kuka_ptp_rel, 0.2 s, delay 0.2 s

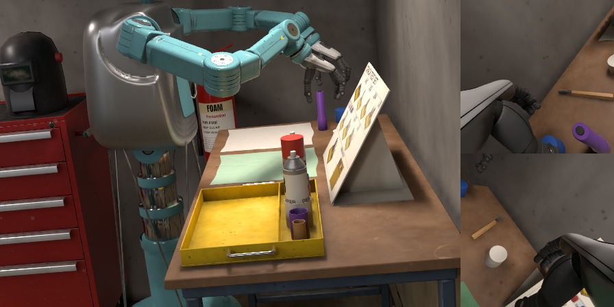R joints 71 36 -64 102 47 -77 43, 554 -139 172, -1 -1 -100, 97 26 -1, 67, tips 15 6 125, 21 87 126, 4 87 125. L joints 88 41 -90 91 60 -56 43, 598 186 156, 0 0 -100, -97 26 0, 67, tips 15 -6 125, 21 -87 125, 3 -88 126. Torso joints 347. Base. Camera 482 -2186 595, -10 96 -27, 99 7 -12

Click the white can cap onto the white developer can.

R: PTP_REL {A1 -0.94, A2 -5.92, A3 -2.41, A4 -8.20, A5 -2.90, A6 4.30, A7 0.31}
L: PTP_REL {A1 -2.84, A2 -0.94, A3 -0.24, A4 -6.25, A5 1.71, A6 4.65, A7 -4.84}
L: GRIP(67.2)
